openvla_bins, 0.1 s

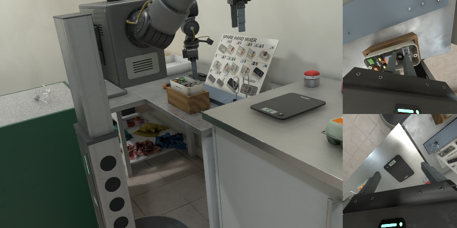R 228 -302 1163, 12 93 36, -2 -36 93, 110. L 108 -188 1564, 13 92 36, -5 37 -93, 19. Base. Camera 568, -12 -92 -36

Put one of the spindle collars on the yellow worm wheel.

128 128 128 128 128 128 255 123 132 123 125 117 123 1 128 128 128
